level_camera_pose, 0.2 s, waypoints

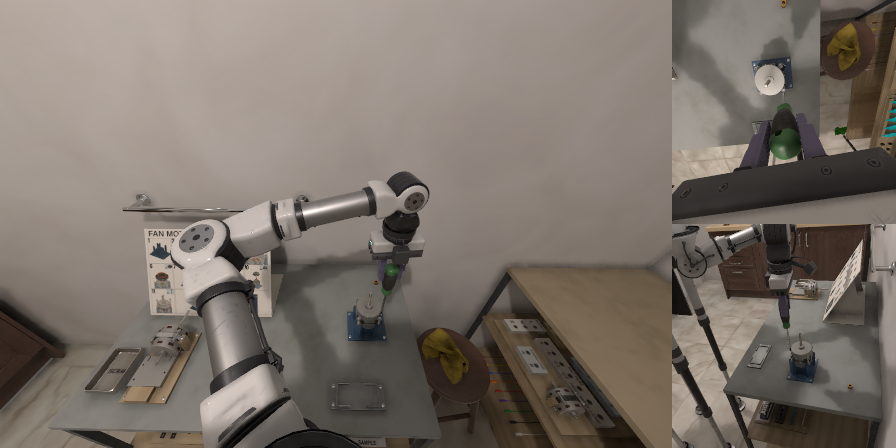R 132 423 377, 0 100 -1, 100 0 10, 33. Base. Camera 714, 0 58 81, 100 0 0
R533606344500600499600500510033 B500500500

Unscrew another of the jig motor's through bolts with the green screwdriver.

R533607344499600500590500457024 B499500500
